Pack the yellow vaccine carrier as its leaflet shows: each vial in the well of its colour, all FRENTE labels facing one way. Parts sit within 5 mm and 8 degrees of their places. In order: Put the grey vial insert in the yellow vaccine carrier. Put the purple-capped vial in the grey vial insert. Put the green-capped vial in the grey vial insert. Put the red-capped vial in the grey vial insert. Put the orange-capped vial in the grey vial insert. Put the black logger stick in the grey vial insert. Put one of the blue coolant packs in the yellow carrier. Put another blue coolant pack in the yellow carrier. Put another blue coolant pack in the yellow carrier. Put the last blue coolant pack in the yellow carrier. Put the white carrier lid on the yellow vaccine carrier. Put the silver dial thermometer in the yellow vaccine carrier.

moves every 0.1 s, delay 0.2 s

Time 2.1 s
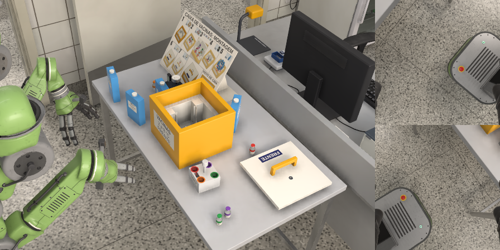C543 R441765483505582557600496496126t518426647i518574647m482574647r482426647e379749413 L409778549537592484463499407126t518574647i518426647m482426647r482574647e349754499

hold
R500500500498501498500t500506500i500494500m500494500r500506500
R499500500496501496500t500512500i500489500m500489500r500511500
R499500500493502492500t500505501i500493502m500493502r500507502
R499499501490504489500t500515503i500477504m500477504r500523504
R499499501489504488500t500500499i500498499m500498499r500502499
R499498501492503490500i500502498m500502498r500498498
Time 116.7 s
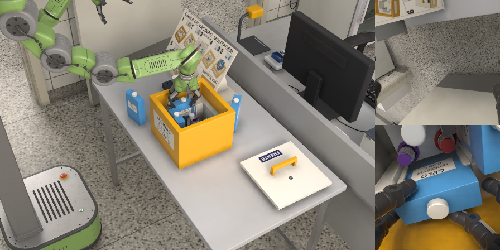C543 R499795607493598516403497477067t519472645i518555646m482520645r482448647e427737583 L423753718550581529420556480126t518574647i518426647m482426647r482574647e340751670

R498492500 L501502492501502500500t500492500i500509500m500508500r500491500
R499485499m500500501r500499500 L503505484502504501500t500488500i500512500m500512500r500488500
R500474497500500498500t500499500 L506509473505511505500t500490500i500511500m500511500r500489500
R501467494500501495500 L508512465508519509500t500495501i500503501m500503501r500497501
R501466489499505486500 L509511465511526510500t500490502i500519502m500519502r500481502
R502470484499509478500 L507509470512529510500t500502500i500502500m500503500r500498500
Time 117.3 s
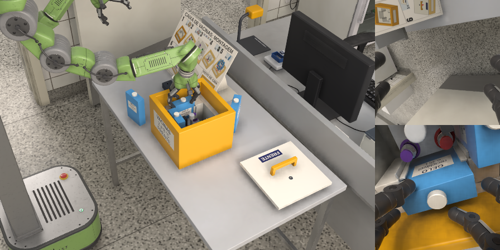C543 R499789607494598516403498477069t518470646i518554646m482520646r482447647e427736583 L425755712550582529417555488108t518562647i518438647m482438647r482562647e339752667

R501475482500512473500 L505507475513531510500t500501499
R502478481501513472500 L504507478513531509500t500501499i500501499m500501499r500499499
R503480480502513472500 L505507479513532507500t500485500i500521499m500521499r500479499
R505478478503514475500 L505507479513532506500t500496500i500502500m500501500r500498500
R508473472504517485500 L505507480513531505500t500503499i500491499m500491499r500509499
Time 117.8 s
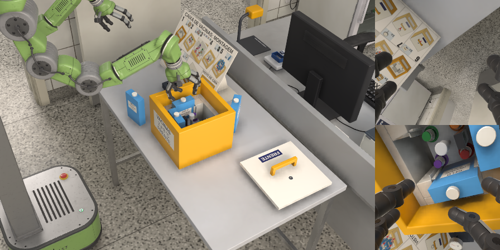C543 R501776600527595514405529490069t518469646i518554646m482520647r482447647e411747579 L428760698548585523415538536100t518560647i518444648m482444648r482556648e338751663

R511468467505519495500 L505507480514531504500
R512467467505518497500 L505507479514531503500
R510470470505515495500 L505507478514531502500
R507477477503509495500 L504507479515531501500
R504483484501504497500 L503507480516531501500
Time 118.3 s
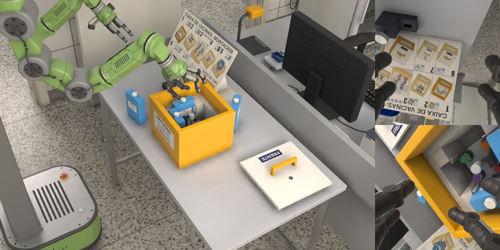C543 R506761585556583506418554521069t518469646i518554646m482520647r482447647e406749575 L431764686551584516451513586099t518558647i518443647m482443647r482557647e335752661

R501492493 L503506480516531501500
R499496498 L504506480516531502500
L505507480516530503500
L505507480516530502500
L505506480516530502500
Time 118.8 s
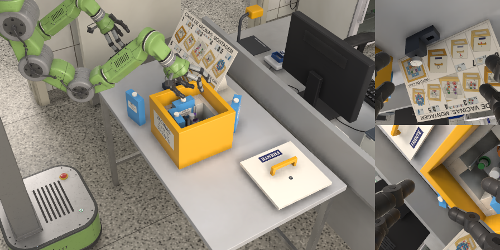C543 R509754577560580503423557529069t518469646i518554646m482520647r482447647e408748573 L434768675556582510504486599100t518558647i518442647m482442647r482558647e332753659

L504506480517530501500
L504506480517530501500
L503507480517530502500
L504506480516530503500
L505505480516530504500
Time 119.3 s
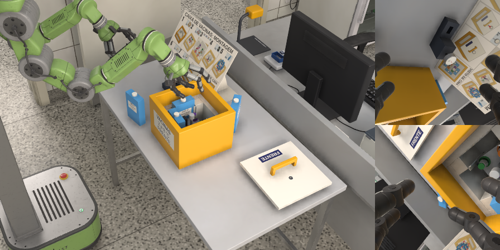C543 R509754577560580503423557529069t518469646i518554646m482520647r482447647e408748573 L437771664557582504553460575100t518558647i518442647m482442647r482558647e332753658

L505506481516530505500
L505506481516530507500
L505505481514530508500
L505505481513531509500
L505505482512531510500
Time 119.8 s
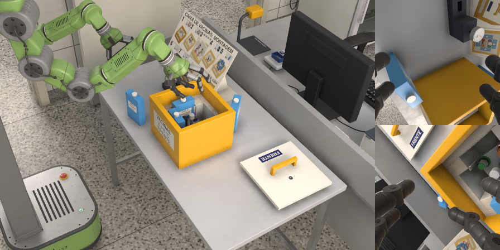C543 R509754577560580503423557529069t518469646i518554646m482520647r482447647e408748573 L440775654551586500584451523100t518558647i518442647m482442647r482558647e337751657

L505505482512531510500
L505505481510531510500
L505505481508532511500
L505505481507532512500
L506505480505532513500
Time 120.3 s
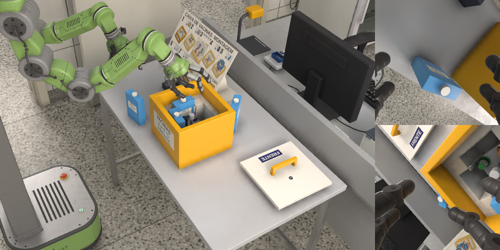C543 R509754577560580503423557529069t518469646i518554646m482520647r482447647e408748573 L443779644534594496588467465100t518558647i518442647m482442647r482558647e349745654

L506508477503531514500
L508510475502530515500
L509516471500526515500
L509521469499521514500
L505523478499512509500
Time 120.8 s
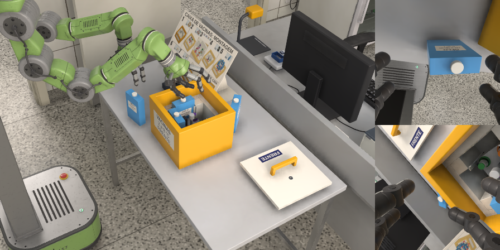C543 R509754577560580503423557529069t518469646i518554646m482520647r482447647e408748573 L446783632506600493560491420100t518558647i518442647m482442647r482558647e366733649

L501519490
L498512499
L498504501
hold
hold
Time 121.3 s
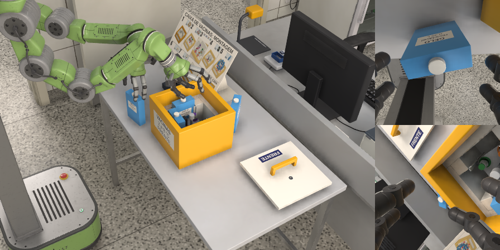C543 R509754577560580503423557529069t518469646i518554646m482520647r482447647e408748573 L448792623490599493544498410100t518558647i518442647m482442647r482558647e378728644

hold
hold
R499499500 L498499500
R499499500
hold
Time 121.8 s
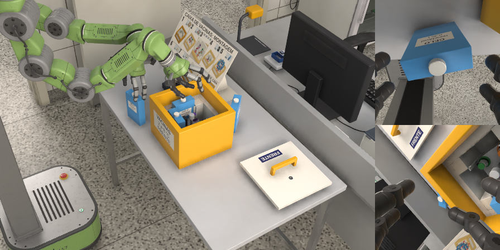C543 R509754577560580503423557529069t518469646i518554646m482520647r482447647e408748573 L448793623491599493544497410100t518558647i518442647m482442647r482558647e378728644

R498499500
hold
hold
L499503500t500492500i500505500m500505500r500495500
L499507500499500500500t500487500i500511500m500511500r500489500
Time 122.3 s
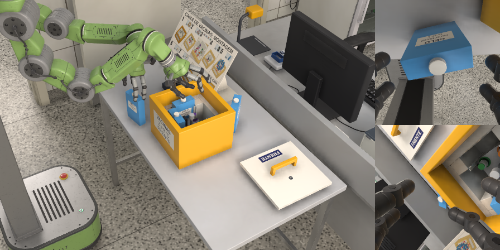C543 R509754577560580503423557529069t518469646i518554646m482520647r482447647e408748573 L448793623491599493544497410100t518558647i518442647m482442647r482558647e377728644

L498512500499500501500t500488500i500512500m500512500r500488500
L499515501i500512500m500512500r500488500
L498514501t500497500i500512500m500512500r500488500
L498512501t500509500i500512500m500501500r500488500
Li500512500m500500501r500488500
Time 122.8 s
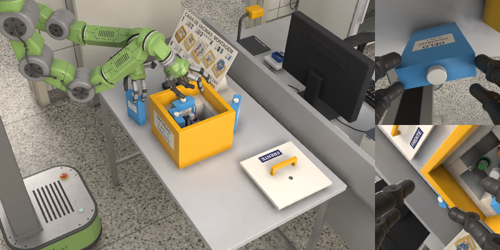C543 R509754577560580503423557529069t518469646i518554646m482520647r482447647e408748573 L448798623490599492544497410075t518547647i518455647m482453646r482545647e379729644

Li500512500r500488500
Li500512500r500488500
L499499500i500512500m500500499r500488500
Li500512500m500500499r500488500
Li500512500m500499500r500488500
